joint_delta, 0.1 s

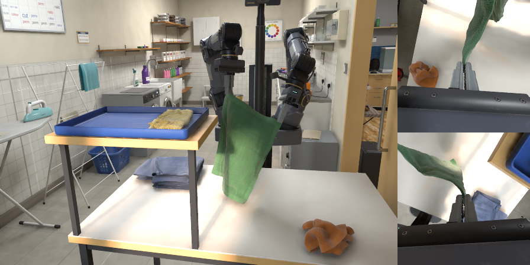R joints -22 40 7 50 -28 91 -10, 581 -86 1240, 17 -2 -99, 57 -82 11, 3. L joints -37 40 -47 77 33 60 -95, 592 112 1135, 27 -34 -90, -96 -20 -21, 3. Torso joints 590. Base. Camera 1798 93 1415, -94 -23 -27, -23 97 -3

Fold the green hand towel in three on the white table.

R511498515507490489412501 L488502485472467528512502 B500500500
